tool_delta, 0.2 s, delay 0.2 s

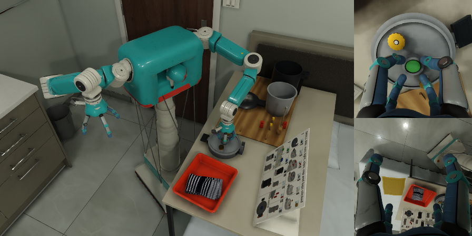R -326 789 788, 0 100 0, 81 0 59, 126, tips 0 -73 123, 72 0 123, 0 72 123, -72 0 123. L 222 1167 1036, 0 100 0, -98 0 18, 41, tips 0 27 123, 27 0 123, 0 -27 123, -27 0 124. Base. Camera 1239, -2 70 72, 100 3 0

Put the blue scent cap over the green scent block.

Ri500500500r500500500 L499500487500500500501t500500500i501500500m500499500r499500500 B500500500
